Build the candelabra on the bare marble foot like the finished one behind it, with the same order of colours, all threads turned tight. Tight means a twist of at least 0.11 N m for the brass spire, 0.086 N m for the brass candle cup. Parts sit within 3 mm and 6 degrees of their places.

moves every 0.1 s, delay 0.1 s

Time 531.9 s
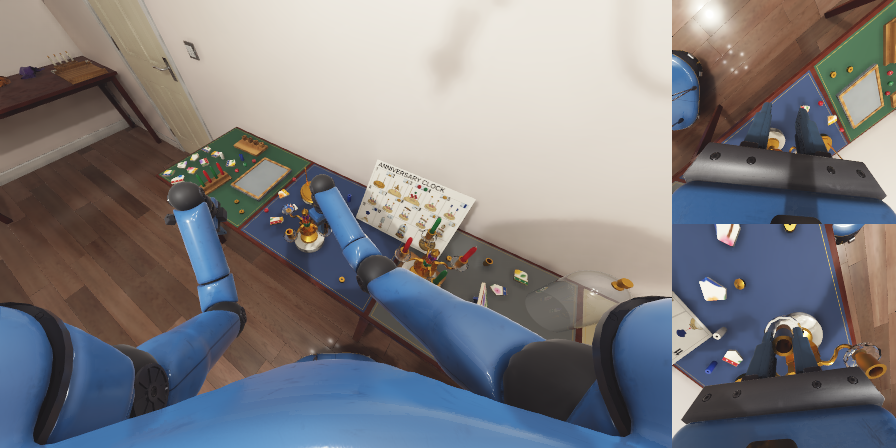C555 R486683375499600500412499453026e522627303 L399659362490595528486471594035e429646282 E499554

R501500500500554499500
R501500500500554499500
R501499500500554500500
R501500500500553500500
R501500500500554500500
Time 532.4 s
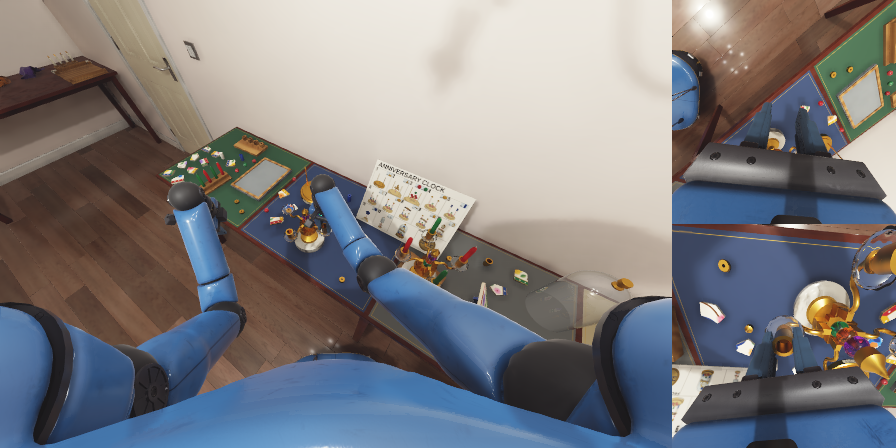C555 R487683375499600500415499552026e522627303 L399659362490595528486471594035e429646282 E499554

R502500500499554499500
R502500499499553499500
R501500499499554499500
R501500499500554499500
R500500499500554500500
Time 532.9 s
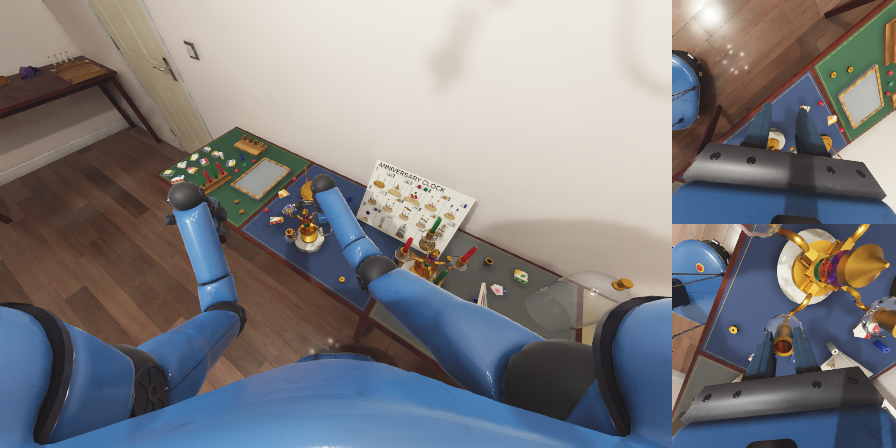C555 R487683375500600500502500600026e522628303 L399659362490595528486471594035e429646282 E499554

R500500499500550500500
R500499500500531500500
R500499500
hold
hold
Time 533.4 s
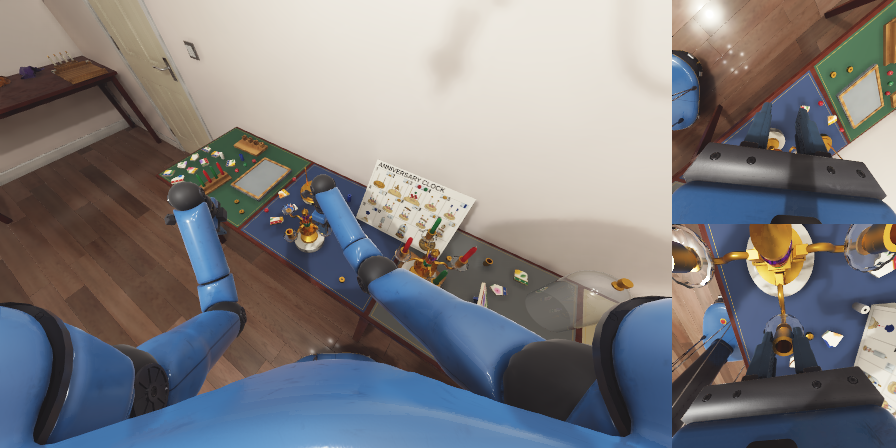C555 R487683375500600500548500588026e522628303 L399659362490595528486471594035e428646282 E499554

R500500500500500500510
R500499500500500500509
hold
hold
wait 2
R500500499500488500500
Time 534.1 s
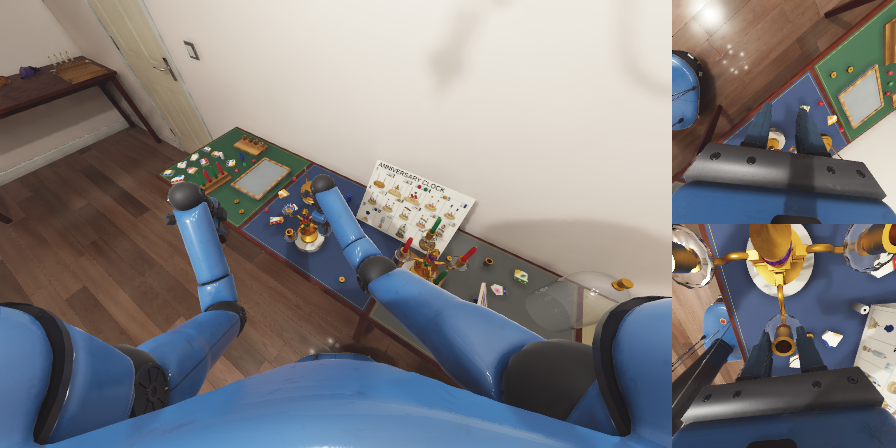C555 R487683375500600500548500588035e522628303 L399659362490595528486471594035e428646282 E499554

R500500500500466500500
R500500500500451500500
R500500500500447500500
R500500499500446500500
R500500499500446500500
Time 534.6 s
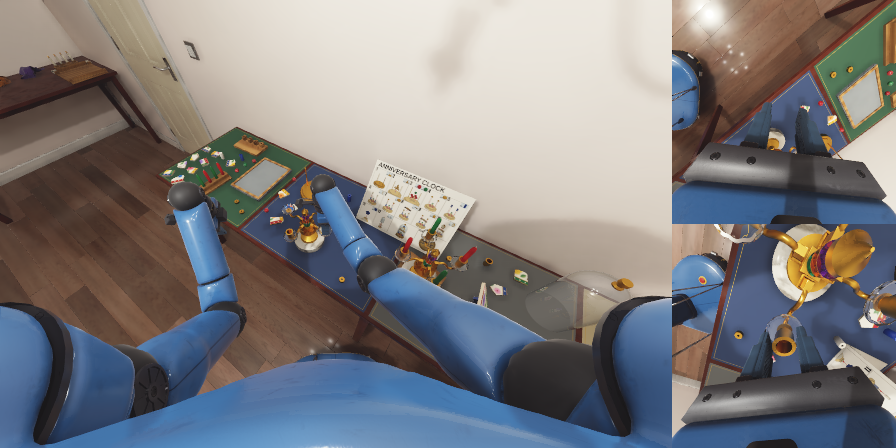C555 R487683375500600500474500597035e522628303 L399659362490595528486471594035e428646282 E499554

R500500500500446500500
R500500500500446500500
R500499500500446500500
R500500500500446500500
R500500500501446500500
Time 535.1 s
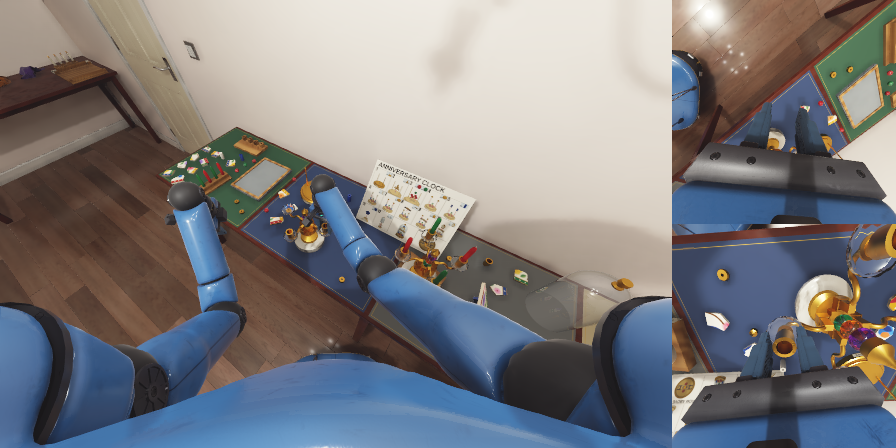C555 R487683375500600500404500527035e522627303 L399659362490595528486471594035e428646282 E499554

R500500499500446500500
R500499499500447500500
R500499500500447500500
R500500500500446500500
R500500500500446500500
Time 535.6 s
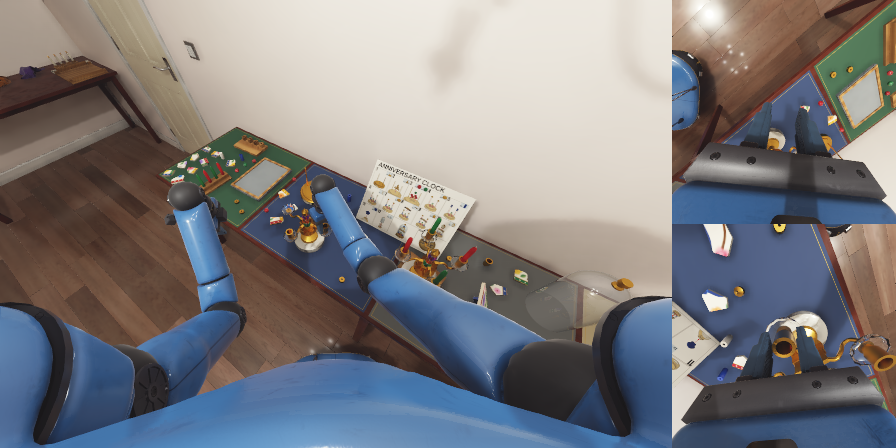C555 R487683375500600500428500430035e522627303 L399659362490595528486471594035e428646282 E499554

R500500500501446500500
R500499500501446500500
R500499499500447500500
R500500500500447500500
R500500500500446500500
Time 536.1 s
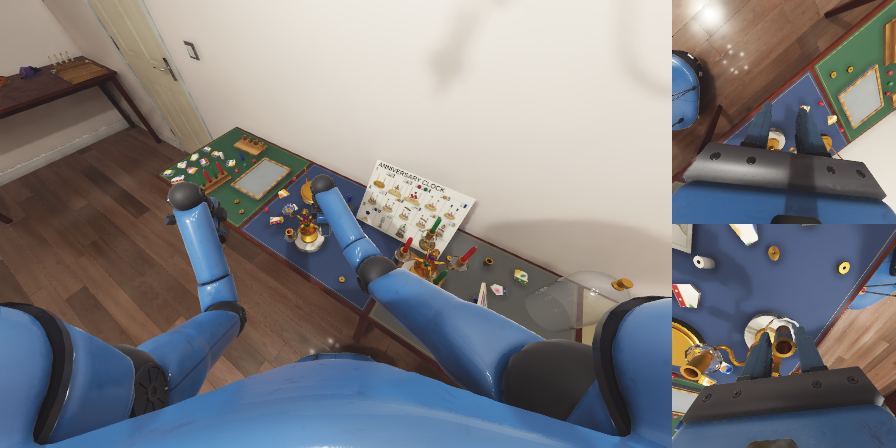C555 R487683375499600500523500403035e522627303 L399659362490595528486471594035e428646282 E499554

R500500500501446499500
R500500500501446500500
R500500499500446500500
R500499500500458500500
R500499500500481500500
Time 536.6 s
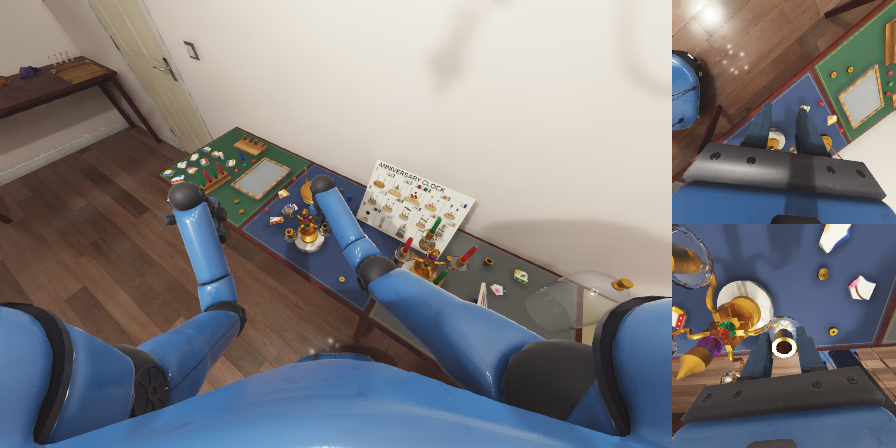C555 R487684375500600500595500469035e522627303 L399659362490595528486471594035e428646282 E499554

R500500500500496500500
hold
R500500500500500500487
hold
hold
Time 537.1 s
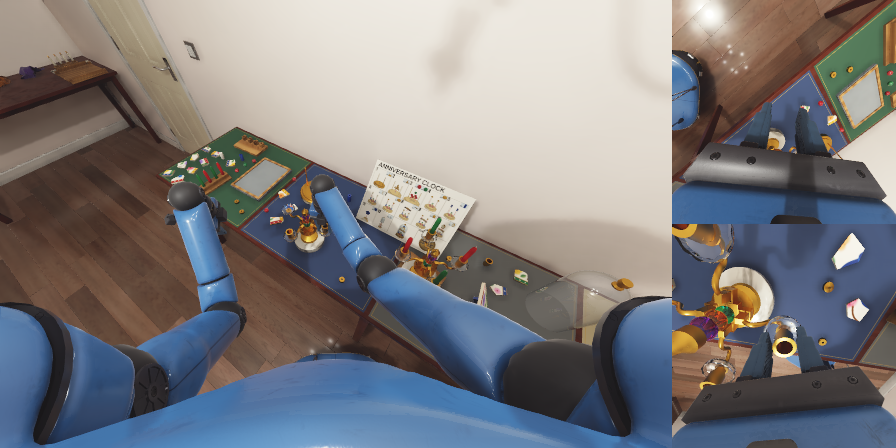C555 R487684375500600500598500478035e522627303 L399659362490595528486471594035e428646282 E499554

hold
hold
hold
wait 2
R500499499500523500500
R500499499500546500500
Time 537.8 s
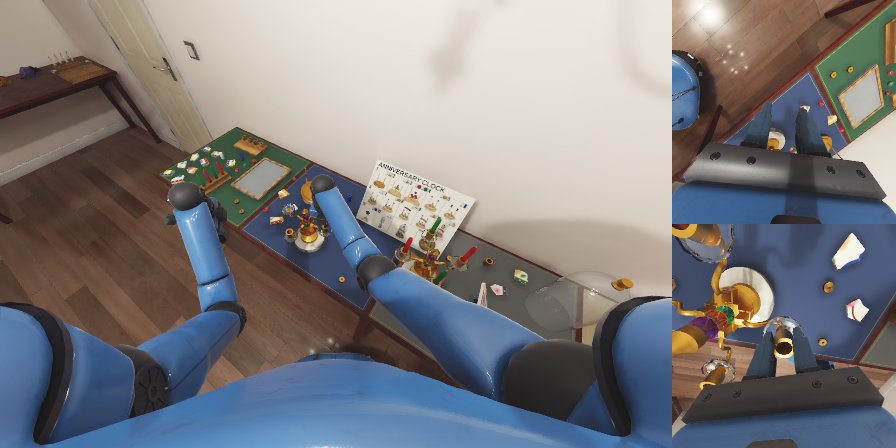C555 R487684375499600500593501464026e522628303 L399659362490595528486471594035e428646282 E499554

R501499500500553500500
R501499500500554500500
R501500500499554499500
R501500499499554499500
R500500499499554500500
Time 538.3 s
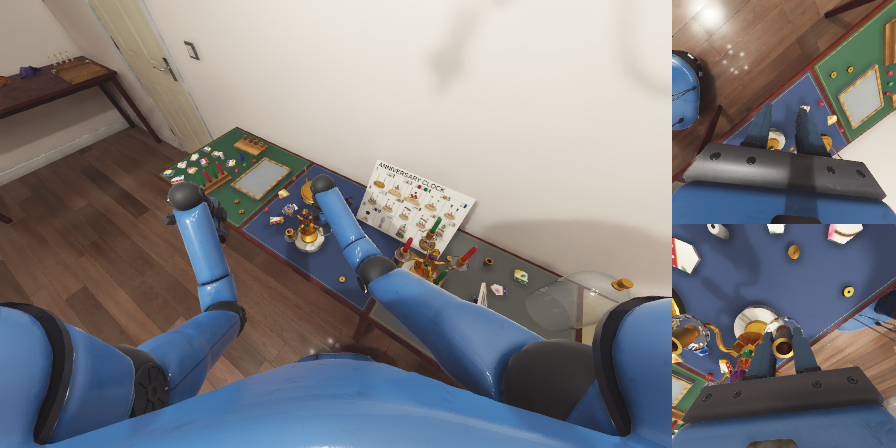C555 R487684375499600501517501401026e522628303 L399659362490595528486471594035e429646282 E499554

R500500499499553500500
R500499500499553500500
R500499500500554500500
R501499500500554500500
R500500499500554500500
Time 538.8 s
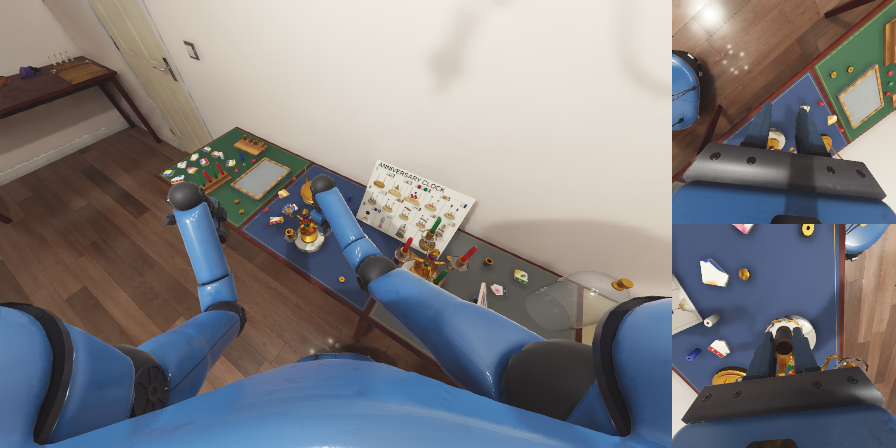C555 R487684375499600500424500435026e522628303 L399659362490595528486471594035e429646282 E499554

R500499500500554500500
R500499500500553500500
R501499500500554500500
R501500500500554500500
R501500500499554500500
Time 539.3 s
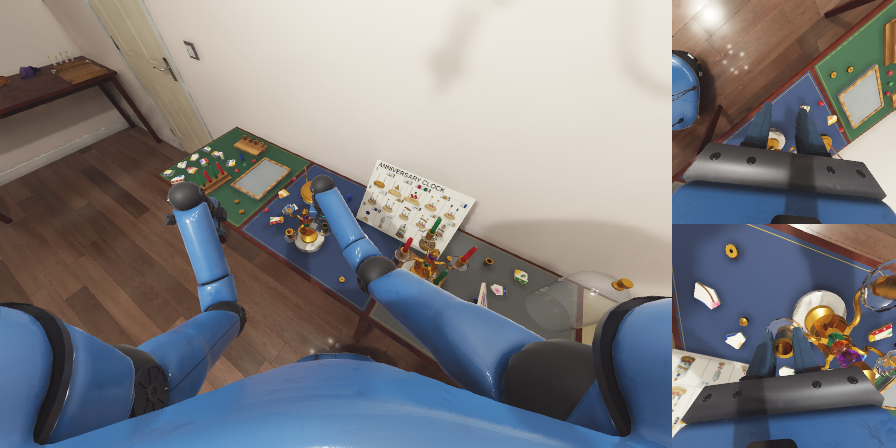C555 R487684375499600500406499533026e522628303 L399659362490595528486471594035e429646282 E499554

R501500500499553500500
R501500499500553499500
R501500499500554499500
R501500499499554499500
R501500499499554499500
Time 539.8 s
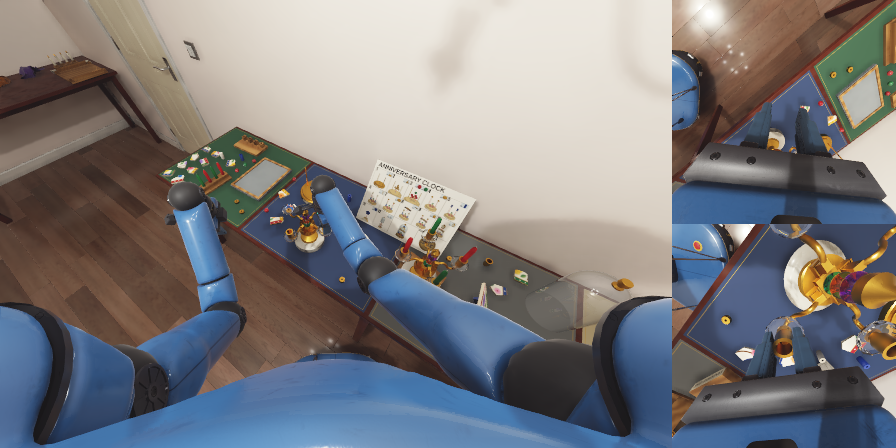C555 R487684375499600501480499598026e522628303 L399659362490595528486471594035e429646282 E499554

R501499499499554500500
R500499499499554500500
R500499499500553500500
R500499499500550500500
R501499499500531500500
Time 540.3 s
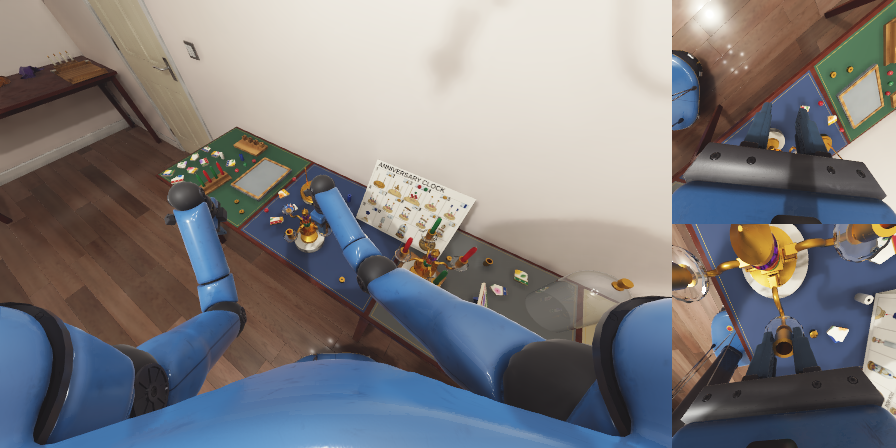C555 R487684375500600500573500568026e522627303 L399659362490595528486471594035e429646282 E499554

R501499500
hold
hold
R500499500500500500510
R500499500500500500509
hold
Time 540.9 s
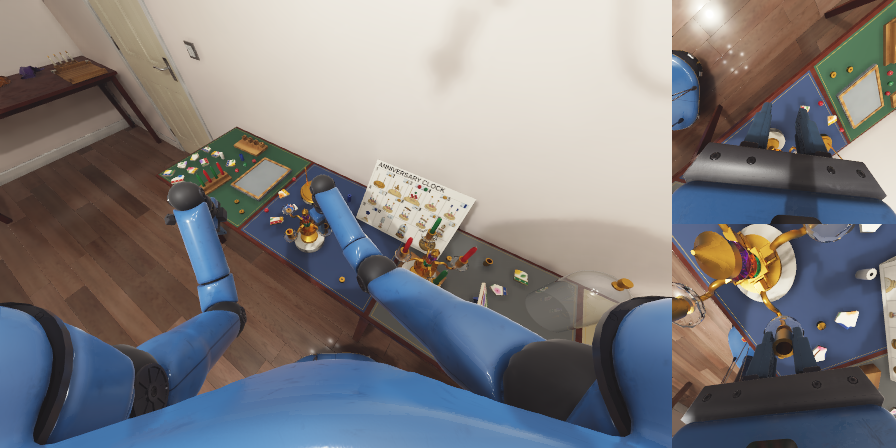C555 R487684375500600500579501562028e522627303 L399659362490595528486471594035e429646282 E499554

hold
R500500499500488500500
R500500499500466500500
R500500499501451500500
R500500500501447500500
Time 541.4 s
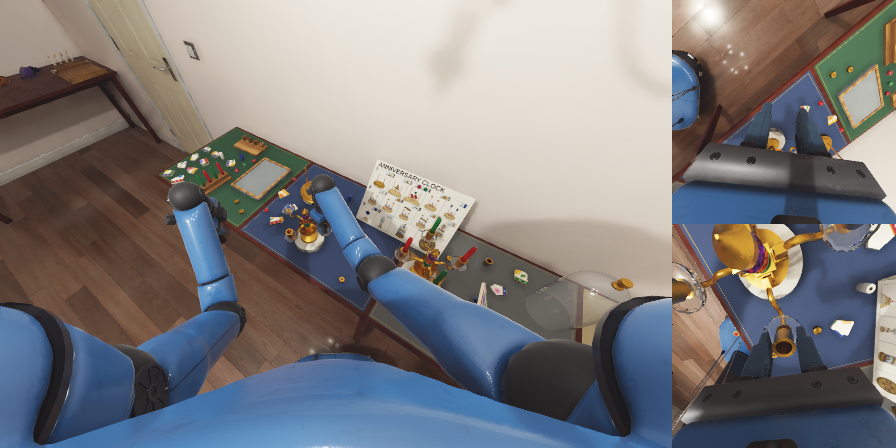C555 R487684375500600500553500585035e522628303 L399659362490595528486471594035e429646282 E499554

R500500500500446500500
R500499500500446500500
R501499500500446500500
R501500500500446500500
R500500500500447500500
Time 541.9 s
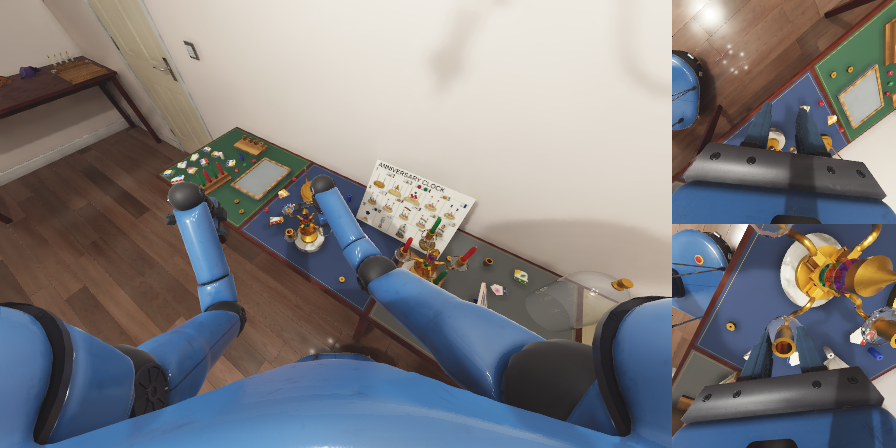C555 R487684375499600500454500589035e522627303 L399659362490595528486471594035e428646282 E499554

R500500499500447500500
R500499499501446500500
R500499500501446500500
R500500500500446499500
R500500500500447499500
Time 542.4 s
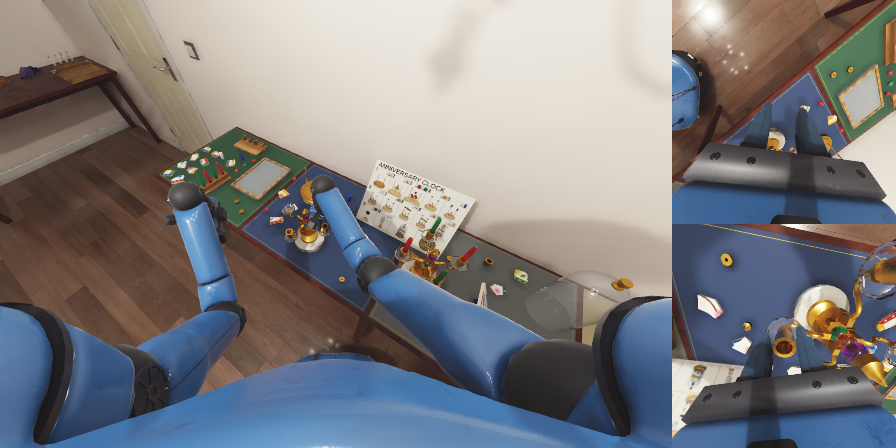C555 R487684375499600500400499505035e522628303 L399659362490595528486471594035e428646282 E499554

R500500500500447500500
R500499500500446500500
R500499499500446500500
R500500499500446500500
R500500500500446500500
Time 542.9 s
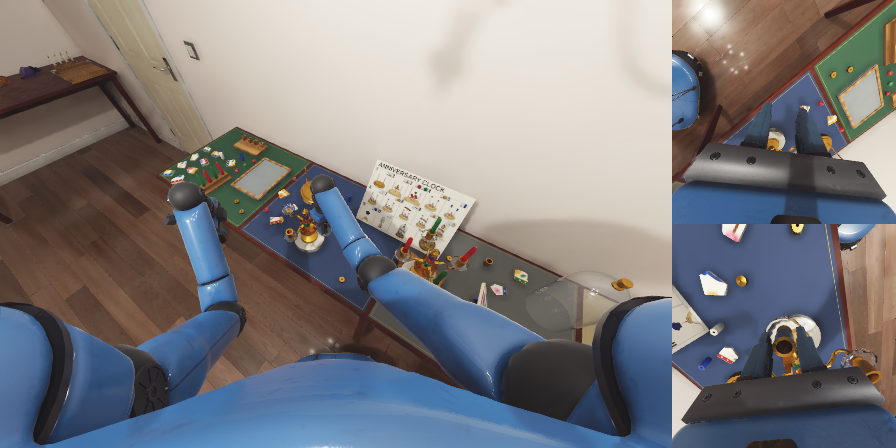C555 R487684375500600500444500417035e522628303 L399659362490595528486471594035e428646282 E499554

R500499500500446500500
R500500500501446500500
R500500500501446500500
R500500499500446500500
R500499500500447500500
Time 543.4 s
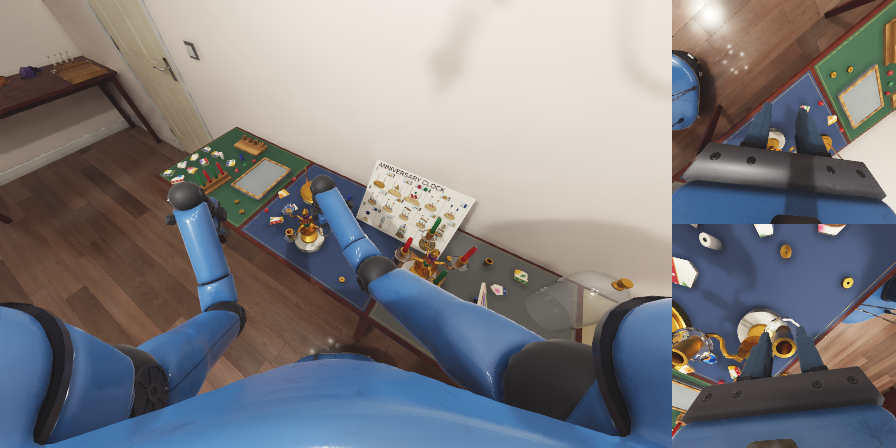C555 R487684375500600500544500410035e522628303 L399659362490595528486471594035e428646282 E499554

R501499500500447500500
R501500500501446500500
R500500500501458500500
R500500499500481500500
R500499500500496500500
